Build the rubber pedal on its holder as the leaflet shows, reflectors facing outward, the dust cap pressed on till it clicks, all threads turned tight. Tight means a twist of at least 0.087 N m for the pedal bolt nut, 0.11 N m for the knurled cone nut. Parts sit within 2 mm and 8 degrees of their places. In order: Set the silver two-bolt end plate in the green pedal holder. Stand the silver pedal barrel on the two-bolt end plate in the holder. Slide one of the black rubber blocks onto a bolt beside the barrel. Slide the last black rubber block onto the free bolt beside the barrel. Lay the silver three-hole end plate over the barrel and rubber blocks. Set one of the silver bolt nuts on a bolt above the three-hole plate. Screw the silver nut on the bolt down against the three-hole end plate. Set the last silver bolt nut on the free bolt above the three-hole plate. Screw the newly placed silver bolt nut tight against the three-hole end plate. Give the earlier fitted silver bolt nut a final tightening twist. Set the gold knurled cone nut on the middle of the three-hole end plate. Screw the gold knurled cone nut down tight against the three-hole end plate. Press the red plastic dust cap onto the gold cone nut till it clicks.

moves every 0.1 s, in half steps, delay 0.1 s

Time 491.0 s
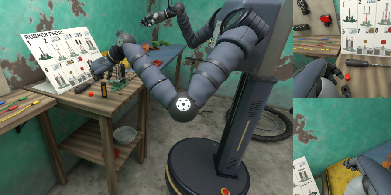C528 R497528545426557464452493588096t515488623i521606624m504606625r487607622l472604602e588560577 L451576428491591541598500520021t516478624i515427625m506457574r490460566l478461559e529571361

L500522500
L500520500
L500516500
hold
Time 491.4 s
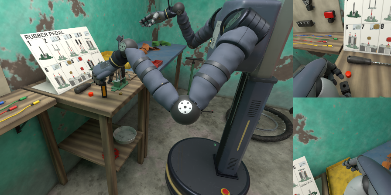C528 R497528545426557464452493588096t515488623i521606624m504606625r487607622l472604602e588560577 L451582427489591541597500525021t516478624i515427625m506457574r490460566l478461559e532574361

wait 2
Lt500496500i500504500
hold
Lt499496500
Lt499497500i499504500
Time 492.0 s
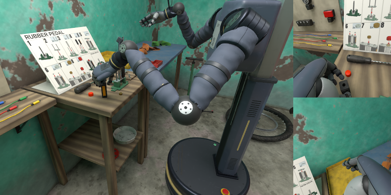C528 R497528545426557464452493588096t515488623i521606624m504606625r487607622l472604602e588560577 L451582428489591541597500525016t516475624i516430625m506457574r490460566l478461559e532574361

Lt500497500
Li500504500
Lt500497500i500505500
Lt500497500
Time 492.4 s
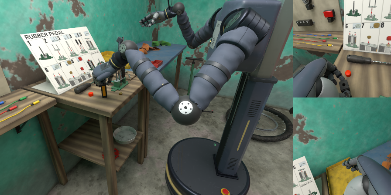C528 R497528545426557464452493588096t515488623i521606624m504606625r487607622l472604602e588560577 L451582428489591541597500525012t515472624i515433625m506457574r490460566l478461559e532574361

Lt500501500i500501500
Lt500497499i501504499m500500499
Lt500492498i501508497m500500497r500500497l501500498
Lt501489497i501511497
